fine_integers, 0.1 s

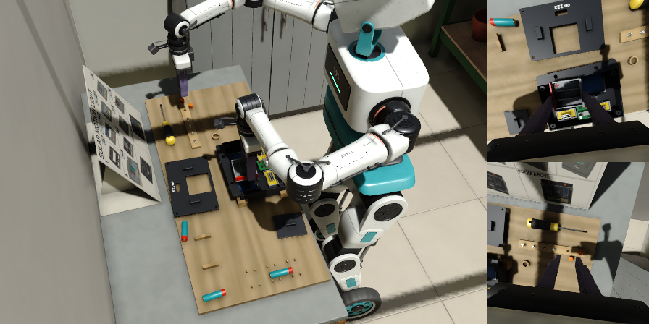R 567 -294 985, 1 0 -100, 8 -100 0, 37. L 415 60 951, 0 0 -100, 0 -100 0, 73. Base. Camera 665 1165 2312, -13 -63 -76, -98 20 0
56727,-29369,98497,-31358,-1223,-91,3736,41491,6017,95124,-31412,-64,33,7305,0,0,0

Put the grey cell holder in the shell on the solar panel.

56724,-29359,98511,-31357,-1226,-93,3736,40637,3081,93455,-31395,-1031,19,6917,-24,2,-5
